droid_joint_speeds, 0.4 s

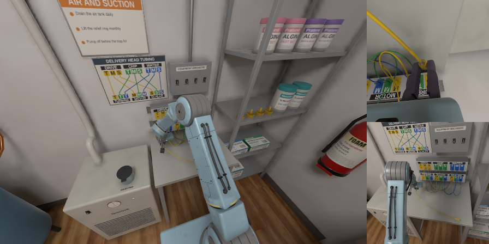R joints -3 42 15 100 -35 28 24, 631 135 117, 30 5 -95, -12 99 1, 13. Torso joints 533. Camera 24 160 736, 77 -23 -59, -29 -96 0

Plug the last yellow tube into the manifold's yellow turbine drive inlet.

[-0.21, 0.49, -0.37, -0.76, -0.01, -0.26, 0.33, 0.99, 0.000]
